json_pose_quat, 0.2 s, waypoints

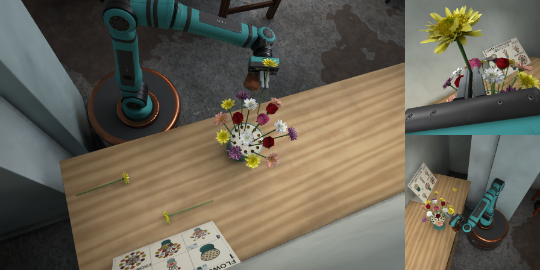R 549 357 1167, 82 -57 5, -57 -82 -7, 4. Base. Camera 832 -184 1968, -26 28 -92, 51 85 11
{"arm": {"position": [0.549, 0.357, 1.167], "rotation": [0.191, 0.650, -0.231, 0.699], "gripper": 0.004}, "base": [0.000, 0.000, 0.000]}

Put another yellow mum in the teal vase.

{"arm": {"position": [0.553, 0.362, 1.099], "rotation": [0.221, 0.679, -0.188, 0.675], "gripper": 0.006}, "base": [0.000, -0.001, 0.000]}
